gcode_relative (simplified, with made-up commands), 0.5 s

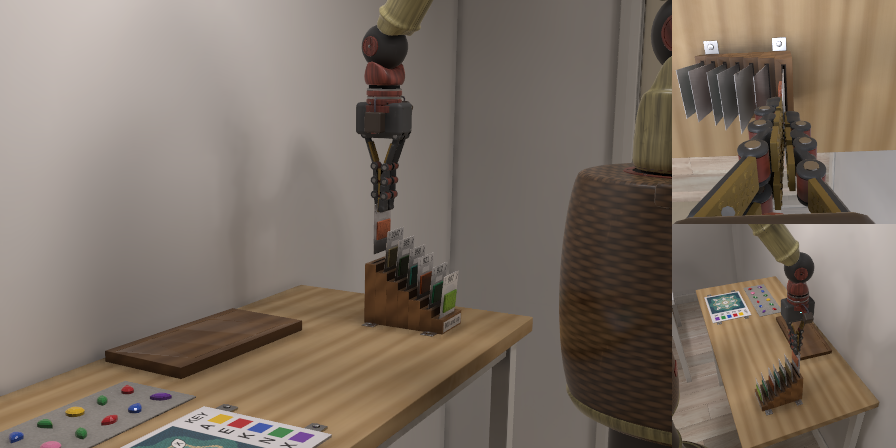R 605 -84 1019, 0 0 -100, 99 12 0, 0. Camera -361 1386 1268, 58 -80 -16, -81 -59 1

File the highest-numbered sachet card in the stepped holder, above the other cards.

G91 G1 X0.0 Y0.8 Z-17.3 A-0.1 B-0.6 C0.0 S0.0
